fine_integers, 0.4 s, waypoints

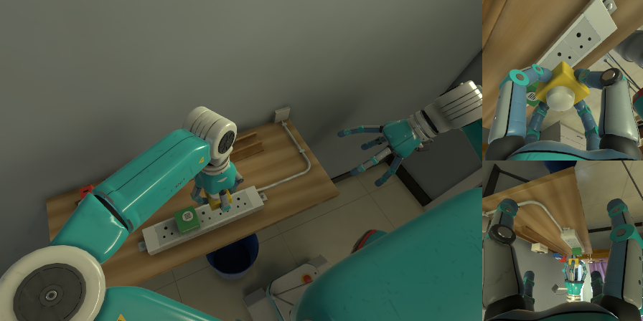R 315 -100 987, 22 57 -79, -45 78 43, 126, tips 0 -73 123, 72 0 123, 0 72 123, -72 0 123. L 388 236 961, -7 1 -100, -5 -100 0, 43, tips 0 27 122, 26 0 122, 0 -29 122, -26 0 122. Base. Camera 129 325 1551, 46 -26 -85, -45 -89 2
31536,-10010,98688,-5451,26259,7669,12610,0,-7258,12321,7237,0,12328,0,7240,12327,-7238,0,12328,38766,23568,96054,-31344,712,1118,4285,0,2739,12207,2648,0,12192,0,-2886,12226,-2598,0,12183,0,0,0

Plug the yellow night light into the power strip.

31540,-10007,98683,-5451,26261,7671,12610,0,-7253,12323,7235,0,12329,0,7235,12329,-7235,0,12329,38736,23477,91498,-31336,699,1145,2785,0,-358,10319,-1353,0,9292,0,1413,9133,1391,0,9246,-7,0,1
